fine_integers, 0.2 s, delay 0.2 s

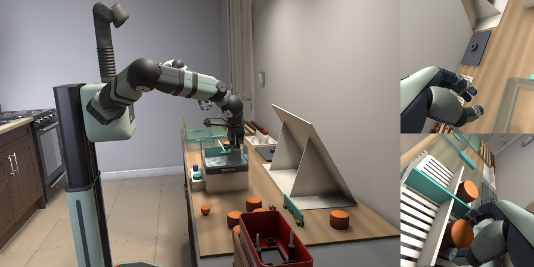R 514 -266 144, 0 0 -100, 34 94 0, 44, tips 12 11 104, 20 68 105, 5 67 105, -9 36 47. L 472 298 218, 0 0 -100, -87 49 0, 16, tips 13 -25 104, 20 -54 105, 5 -53 105, -8 -34 55. Base. Camera 320 -1287 462, 7 97 -23, 99 -9 -6
51406,-26602,14418,5380,30949,36,4425,1246,1063,10440,1968,6764,10516,515,6733,10532,-863,3582,4664,47245,29842,21809,-15871,27095,-41,1608,1255,-2486,10417,1988,-5369,10502,518,-5338,10481,-824,-3383,5526,0,0,0

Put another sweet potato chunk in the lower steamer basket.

51451,-26641,15776,5378,30948,31,4900,1246,821,10438,1964,7001,10512,516,6971,10531,-863,3482,5064,47253,29830,21804,-15867,27093,-50,1640,1286,-2480,10402,1990,-5364,10504,519,-5343,10478,-825,-3338,5468,-3,6,5
